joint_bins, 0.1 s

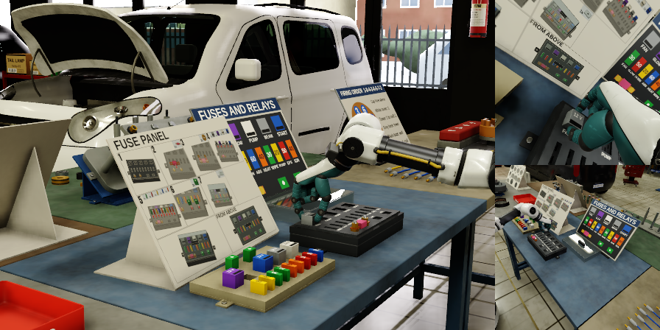R joints 34 32 64 16 -64 16, 570 -537 63, 2 -1 -100, 88 -47 3, 11, tips 15 29 123, 15 66 124, 7 45 62, -10 43 56, -22 42 51. Torso joints 399. Base. Camera 590 918 457, 8 -98 -19, -100 -8 1

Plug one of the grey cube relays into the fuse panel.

128 129 133 129 123 129 0 128 128 128 128 128 128 128 128 128 128 128 128 128 128 128 128 128 128 128
